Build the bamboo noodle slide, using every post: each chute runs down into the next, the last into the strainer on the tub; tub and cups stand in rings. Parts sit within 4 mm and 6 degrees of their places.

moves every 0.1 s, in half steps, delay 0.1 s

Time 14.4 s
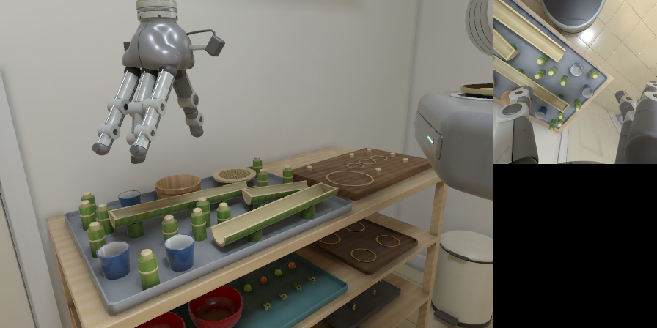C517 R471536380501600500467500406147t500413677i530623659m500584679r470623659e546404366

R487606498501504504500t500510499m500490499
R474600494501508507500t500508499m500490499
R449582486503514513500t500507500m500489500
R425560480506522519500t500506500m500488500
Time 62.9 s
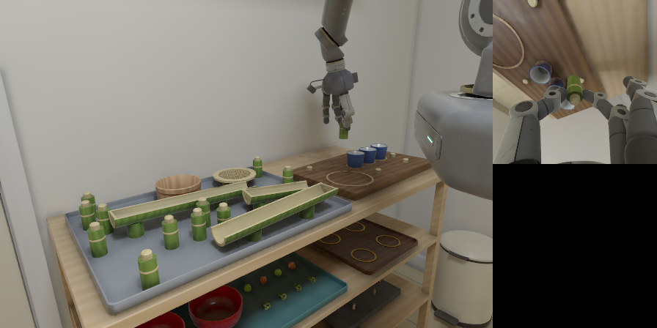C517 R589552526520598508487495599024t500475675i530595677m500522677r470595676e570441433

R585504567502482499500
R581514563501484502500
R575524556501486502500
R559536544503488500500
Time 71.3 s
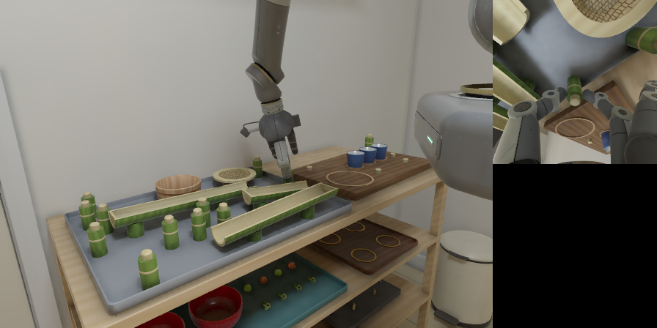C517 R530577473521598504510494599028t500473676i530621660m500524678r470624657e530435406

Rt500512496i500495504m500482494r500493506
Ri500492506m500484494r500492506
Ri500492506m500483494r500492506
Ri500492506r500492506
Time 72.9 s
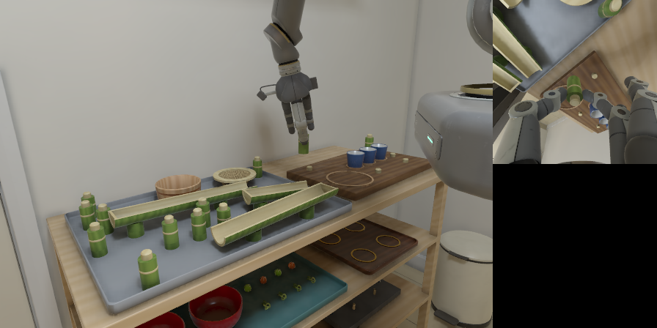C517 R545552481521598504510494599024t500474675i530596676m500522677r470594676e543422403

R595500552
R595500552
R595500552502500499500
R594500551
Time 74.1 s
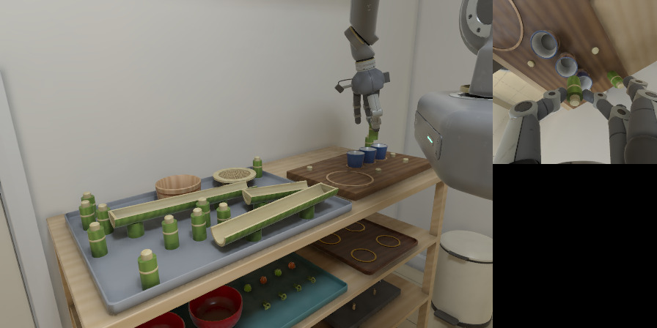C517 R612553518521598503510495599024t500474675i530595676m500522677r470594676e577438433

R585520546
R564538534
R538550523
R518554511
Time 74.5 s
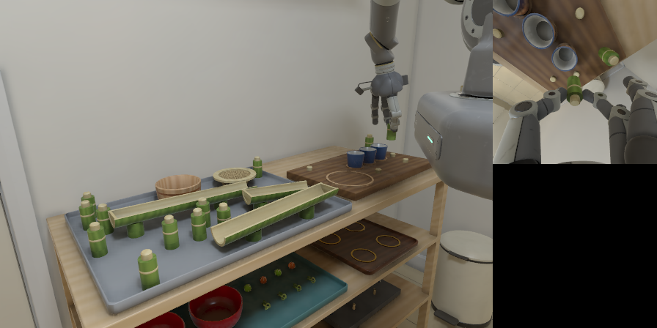C517 R627557526521598503510495599024t500474675i530595676m500522677r470594676e585447439

R505548503
R500528500
hold
hold
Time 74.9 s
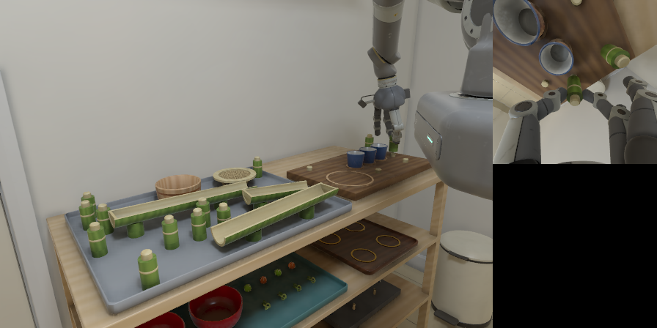C517 R630567528521598503510494599024t500474675i530595676m500522677r470594676e587454442

R500498500
hold
R500504500
R500508500
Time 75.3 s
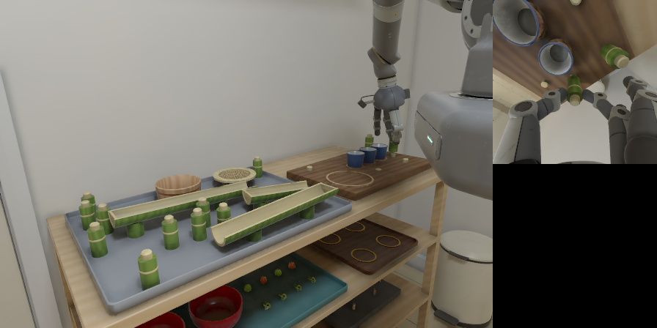C517 R630567528521598504510494599024t500474675i530595676m500522677r470594676e587454442

R500508500
R502508499
R502508499
R500510500
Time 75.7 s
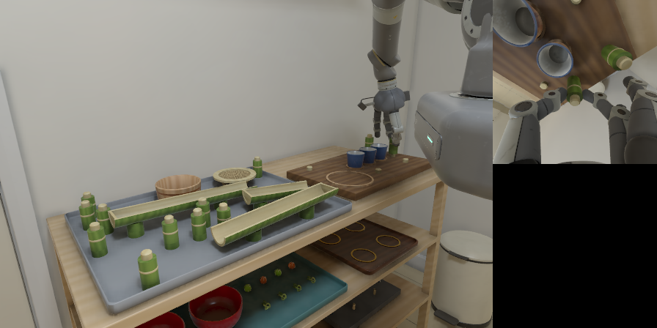C517 R630569527521598504510494599024t500474675i530595676m500522677r470594676e587455442

R500510500
R499508498
R499508498
R500508500
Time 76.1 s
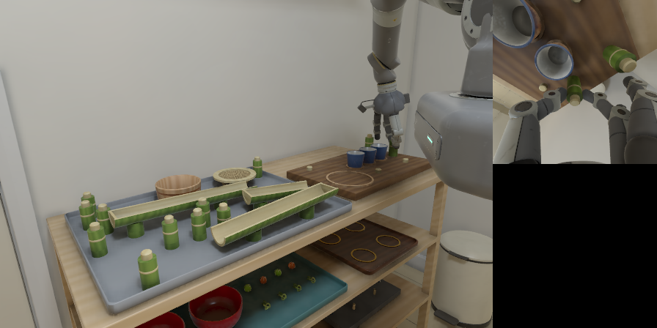C517 R630571527521598504510494599024t500474675i530595676m500522677r470594676e587456443

R500504500
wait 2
Rt500508498m500488496
Rt500503499m500496499
Rt500499500m500501500
R500502500t500498500m500502500
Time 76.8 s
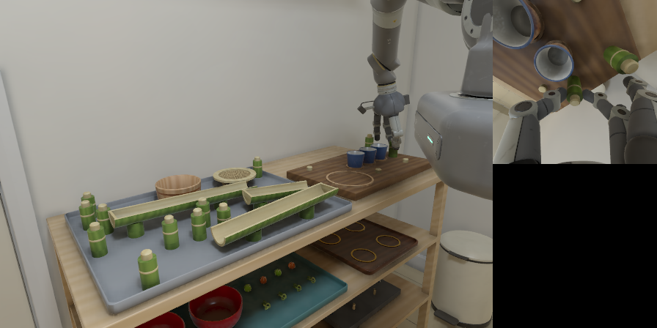C517 R630572527521598504510494599026t500474675i530595676m500523678r470594676e587457443

Rt500497500m500503500
Rt500496500m500504500
Rt500494500i500515492m500506500r500514493
Rt500496500i500517491r500517491
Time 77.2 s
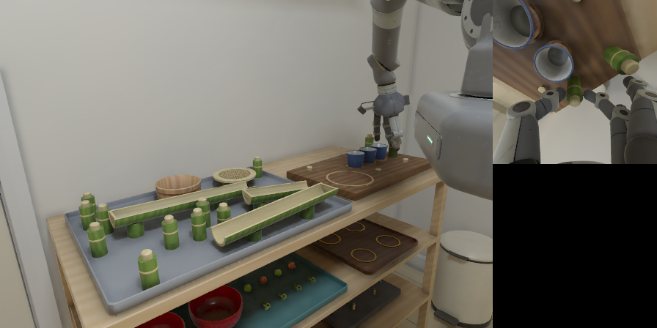C517 R630572527521598504510494599035t500469676i530598675m500528678r470598675e587457443

Ri500517490r500517490
Ri500516489r500516489
Ri500513490r500513490
Rr500509493
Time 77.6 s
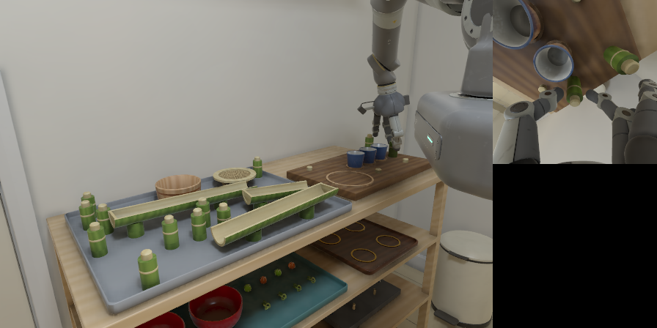C517 R630572527521598504510494599040t500467676i530621660m500531678r470619661e587457443

Ri500503497r500505496
Ri500504496
hold
R500494500
R500470500
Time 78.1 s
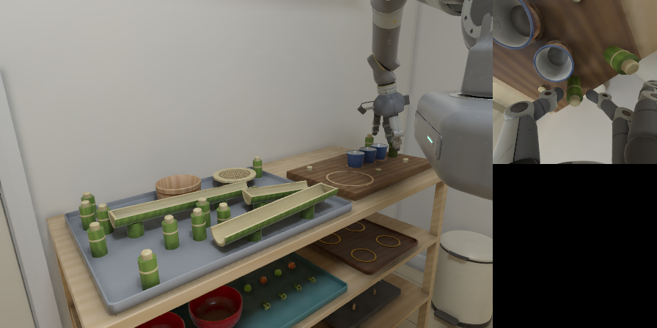C517 R630572528521598504510494599040t500467676i530621660m500531678r470625657e587457443

R496444495500498500500t500498500m500502500
R477434480501490502500
R456440461501482502500
R437462443498476501500
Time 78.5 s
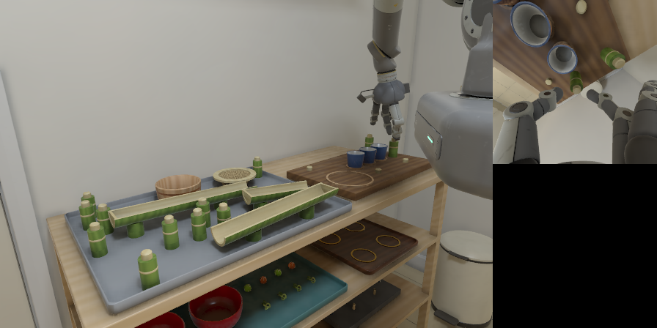C517 R625559523520598507502493600043t500466676i530621660m500533678r470624657e584443437

R424488434498470501500
R420500432497468503500
R420500432497468503500
R418500433498468504500
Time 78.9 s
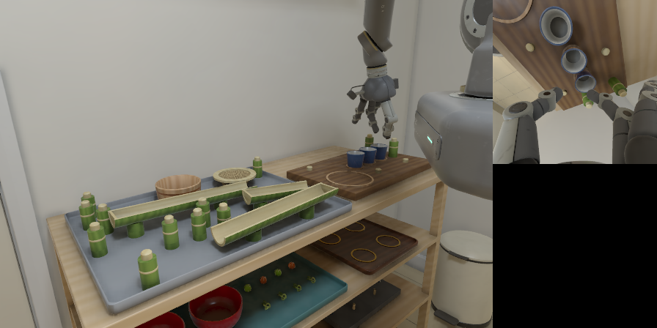C517 R607558509517598510478493597044t500465676i530621660m500533678r470624657e578428426

R417500437498466504500
R413500443497466503500
R410500448497466503500
R410500454497466503500
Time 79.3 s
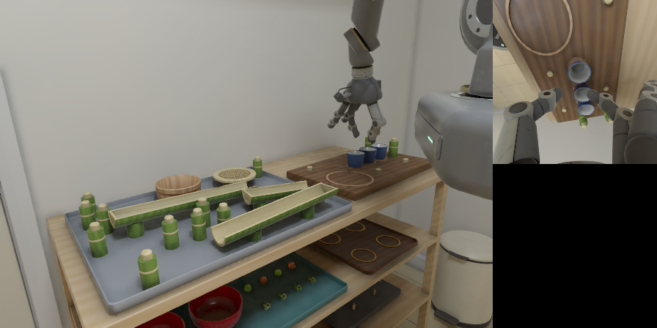C517 R588558496511598514453493588044t500465676i530621660m500533678r470624657e574419417

R409500459495464504500
R409500468495464504500
R408500476497466503500
R406500486497466503500
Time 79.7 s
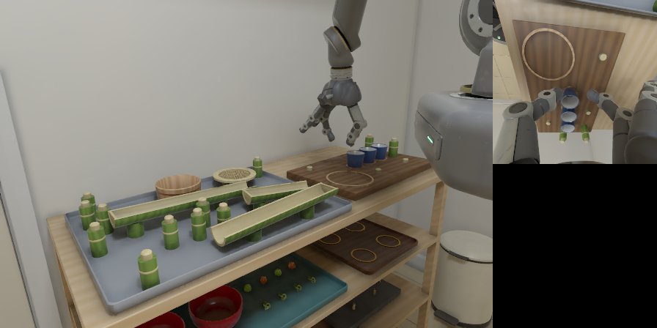C517 R570557489506599514434494574044t500465676i530621660m500533678r470624657e571416413

R404500493497464503500
R403500504497464503500
R402500516497466503500
R402500524496466501500
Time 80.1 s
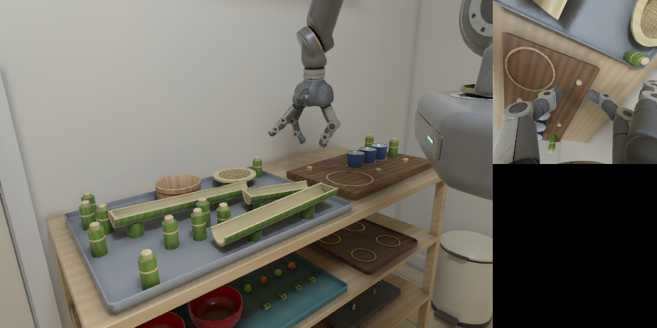C517 R546557489501599513414494551044t500465676i530621660m500533678r470624657e565419413

R401502530497464503500
R400500534497464503500
R403500534498466501500
R403508534498466501500
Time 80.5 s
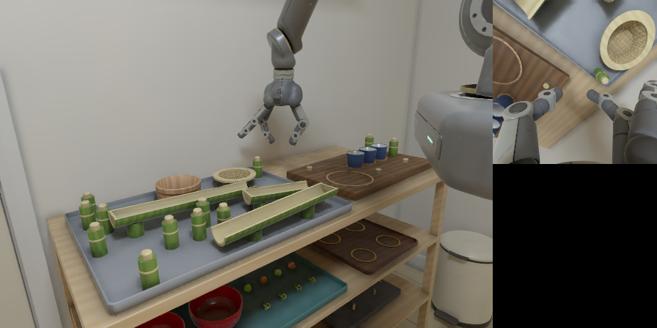C517 R524558496497600509404495526044t500465676i530621660m500533678r470624657e559427420

R413516531498470501500
R442532521498480501500
R474540509500490503500
R491528502
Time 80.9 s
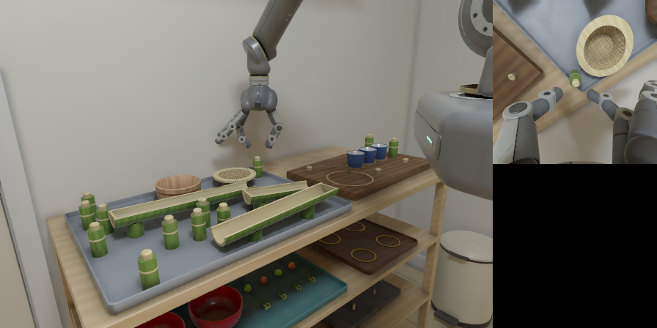C517 R510563500496600507401495510044t500465676i530621660m500533678r470624657e554436425

R500508500501500502500
hold
hold
hold
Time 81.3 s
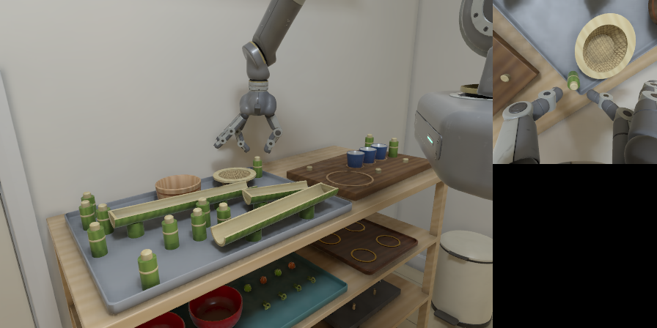C517 R510565501495600507401494509044t500465676i530621660m500533678r470624657e554438426

hold
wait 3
R500522500
R500546500
R500556500
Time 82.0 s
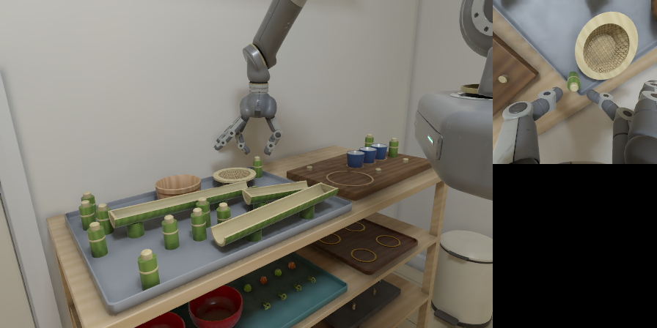C517 R510570500495600507401494510044t500465676i530621660m500533678r470624657e553441428

R501548502
R502526499
R500508500
hold
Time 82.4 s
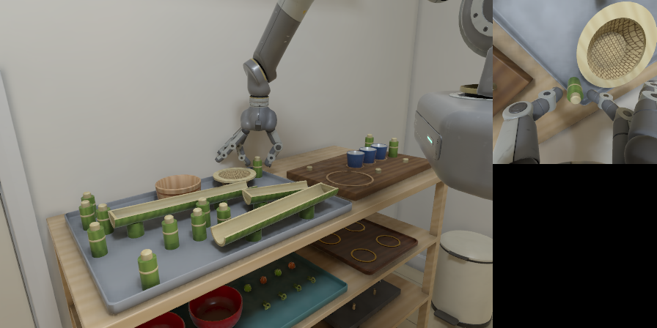C517 R510577501495600507401494510044t500465676i530621660m500533678r470624657e552445430

Rt500504500i500503497m500496500
Rt500511500m500489500
Rt500511500m500489500
Rt500503499m500496499
Rt500500501m500500501
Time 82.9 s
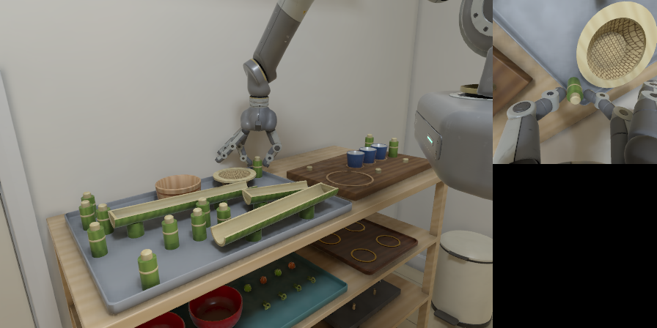C517 R510577501495600507401494510027t500474676i530620661m500524678r470624657e552445430

Rt500504499i500503497m500493498r500499501
Rt500509498i500499500m500486496r500495504
Rt500512496i500496503m500482493r500491507
Ri500494504m500484494r500492506
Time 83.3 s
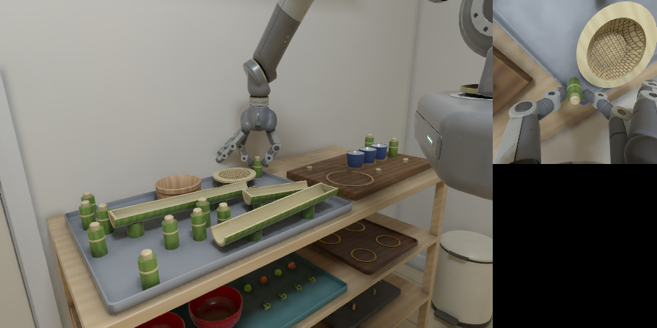C517 R510577501495600507401494510025t500474676i530617664m500522678r470621660e552445430

Rt500512496i500496503m500483494r500492506
Ri500498502r500492505
Rr500492505
Ri500500499r500492505
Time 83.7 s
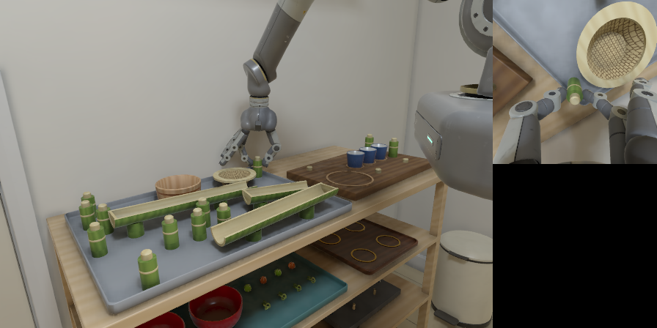C517 R510577501495600507401494510024t500475676i530609670m500522677r470610668e552445430

R500494500i500499500r500492505
R502470499i500496502r500492505
R506442500i500492504r500492504
R520420501500496500500
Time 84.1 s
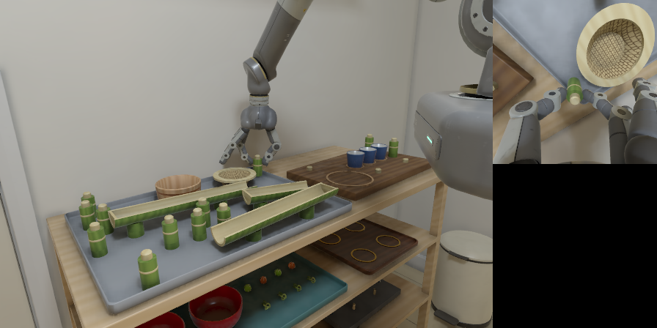C517 R510572501495600507401494510024t500475676i530606671m500522677r470601674e554441428

R538412501500494500500i500493503r500496502
R564424503500490500500i500494503r500497501
R585444506499486498500
R597468508499484498500
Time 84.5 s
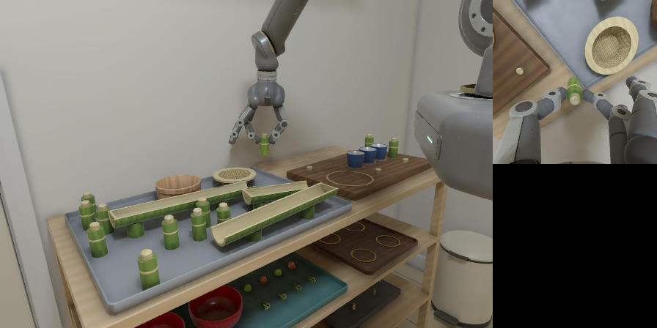C517 R518557501494600508400494505024t500475676i530598675m500522677r470596676e560431424

R602486507497482500500
R606496506497482500500e569486506
R606500506499482498500e568490505
R607500508499484498500
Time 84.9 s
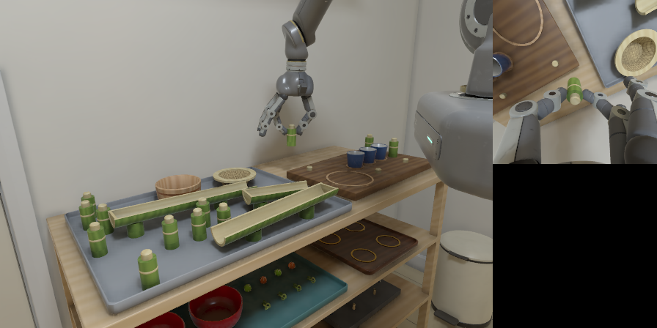C517 R544552503494600506401494489024t500475676i530595676m500522677r470594676e578425424

R604500507500484500500
R604500507500482500500
R606500506499482498500
R604500507499484498500
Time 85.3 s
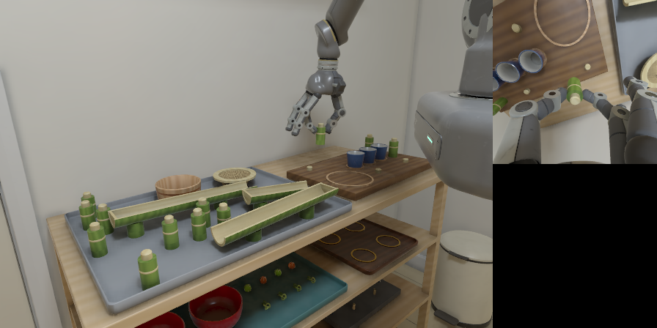C517 R567552505493600505403495476024t500475676i530595676m500522677r470594676e592424423

R604500507500484500500
R604500507500482500500
R604500507499482498500
R604500507499484498500
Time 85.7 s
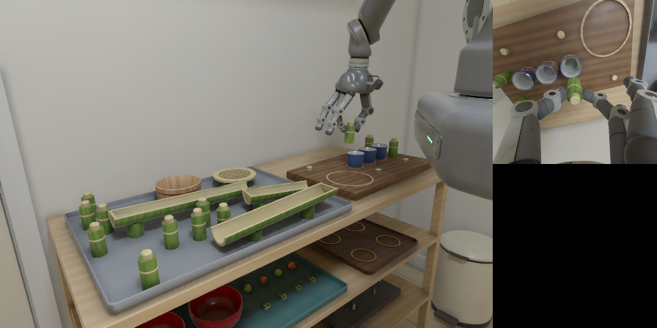C517 R590552506493600504407495463024t500475676i530595676m500522677r470594676e604426423

R604500507502484499500
R605502505502482499500
R603504506500482500500
R596514507500484500500
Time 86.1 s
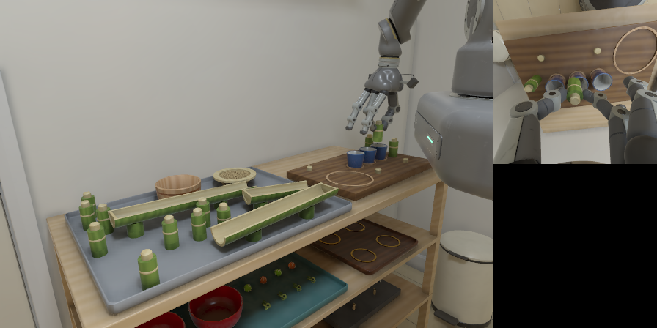C517 R611552508493600504413495452024t500475676i530595676m500522677r470594676e613428423

R587528506500486497500
R565538505500490497500
R545544503500494500500
R525548502500496500500
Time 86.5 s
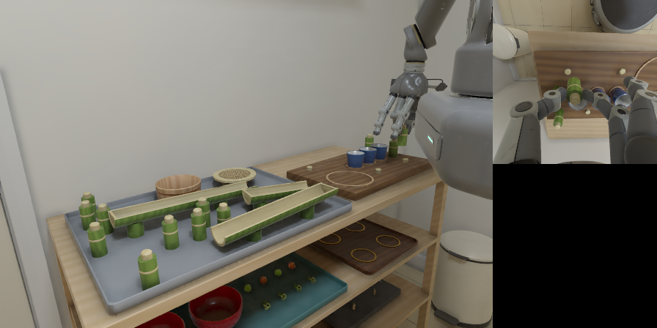C517 R631559509493600502419495442024t500475676i530595676m500522677r470594676e625438426

R511546501502498499500
R503526500
hold
hold
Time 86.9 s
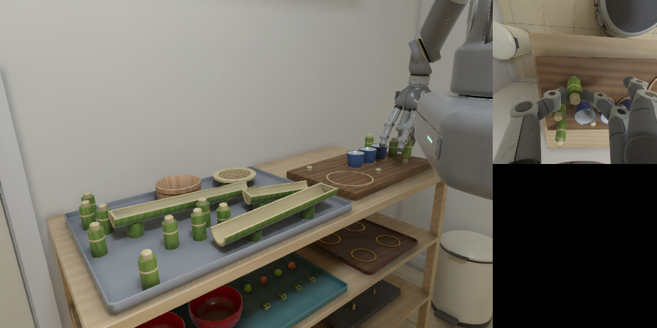C517 R633567509493600502420496441024t500475676i530595676m500522677r470594676e626441427

hold
R500502500
R500504500
R500506500
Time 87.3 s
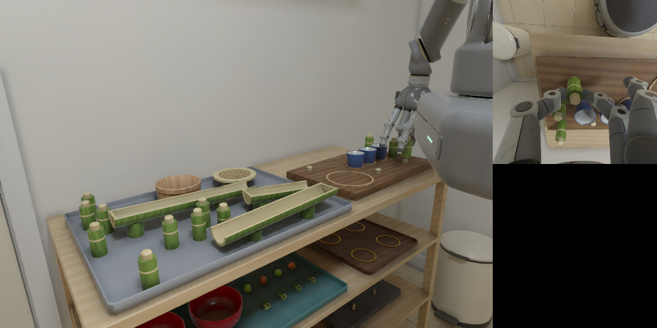C517 R633567509493600503419496441024t500475676i530595676m500522677r470594676e626441427

R500508500
R500510500
R500508500
R499508498501500502500
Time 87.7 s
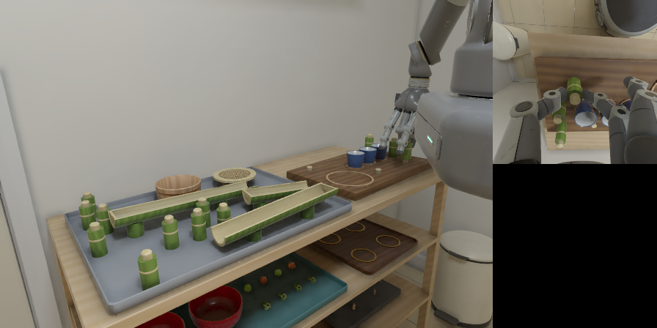C517 R633569509493600503419496441024t500475676i530595676m500522677r470594676e626442428

R499508498
R502510499
R501508502
R500508500
